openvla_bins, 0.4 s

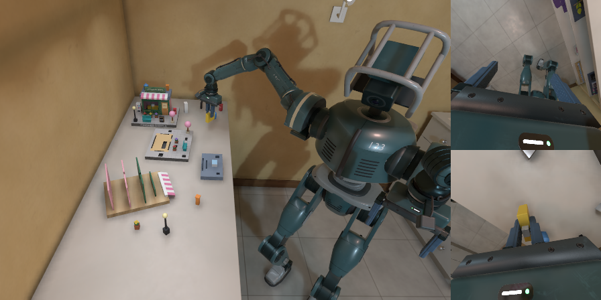R -83 -193 1501, -7 79 60, -83 -39 41, 17. L 394 196 643, -8 79 60, -73 -46 51, 110. Base. Camera 1624, 7 -79 -60

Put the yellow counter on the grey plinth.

131 95 103 128 128 128 24 128 128 128 128 128 128 255 128 128 128
